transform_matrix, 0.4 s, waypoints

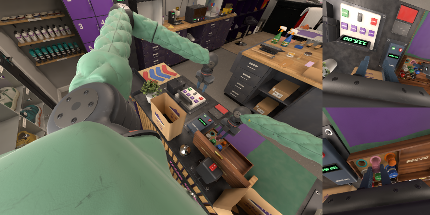R 639 137 955, -34 2 -94, -3 -100 0, 21. L 703 430 1133, 0 0 -100, 0 -100 0, 40. Base. Head 55 50. Camera 111 70 1693, 36 52 -77, 82 -57 -1
right matrix: 0.941 -0.032 -0.337 0.639 -0.028 -0.999 0.015 0.137 -0.337 -0.005 -0.941 0.955; gripper: 0.021
left matrix: 1.000 0.001 -0.003 0.703 0.001 -1.000 -0.002 0.430 -0.003 0.002 -1.000 1.133; gripper: 0.040
base: 0.000 0.000 0.000
head: 0.959 0.872

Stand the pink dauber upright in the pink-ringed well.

right matrix: 0.941 -0.032 -0.337 0.639 -0.029 -0.999 0.015 0.137 -0.337 -0.005 -0.942 0.946; gripper: 0.018
left matrix: 1.000 0.001 -0.004 0.703 0.001 -1.000 -0.002 0.430 -0.004 0.002 -1.000 1.133
